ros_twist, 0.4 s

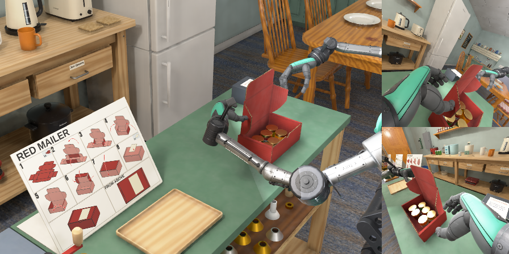R 532 -188 981, -21 66 -72, 92 39 8, 49, tips 15 15 125, 21 79 125, 4 79 125, -12 79 121, -28 81 109. L 605 114 992, -30 -88 -36, -90 39 -19, 49, tips 15 -15 124, 21 -79 125, 4 -79 126, -12 -79 122, -27 -81 109. Base. Camera -76 1454 1805, 47 -72 -50, -83 -55 1

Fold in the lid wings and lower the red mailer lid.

right_twist: {linear: {x: 0.062, y: -0.025, z: 0.004}, angular: {x: 0.55, y: 0.26, z: -0.34}}
right_gripper: {position: 0.049}
right_thumb: {thumb_x: 0.000, thumb_y: 0.000, thumb_z: 0.000}
right_index: {index_x: 0.000, index_y: 0.000, index_z: 0.000}
right_middle: {middle_x: 0.000, middle_y: 0.000, middle_z: 0.000}
right_ring: {ring_x: 0.000, ring_y: 0.000, ring_z: 0.000}
right_little: {little_x: 0.000, little_y: 0.000, little_z: 0.000}
left_twist: {linear: {x: 0.000, y: 0.000, z: 0.000}, angular: {x: 0.00, y: 0.00, z: 0.00}}
left_gripper: {position: 0.048}
left_thumb: {thumb_x: 0.000, thumb_y: 0.000, thumb_z: 0.000}
left_index: {index_x: 0.000, index_y: 0.000, index_z: 0.000}
left_middle: {middle_x: 0.000, middle_y: 0.000, middle_z: 0.000}
left_ring: {ring_x: 0.000, ring_y: 0.000, ring_z: 0.000}
left_little: {little_x: 0.000, little_y: 0.000, little_z: 0.000}
cmd_vel: {linear: {x: 0.000, y: 0.000}, angular: {z: 0.000}}
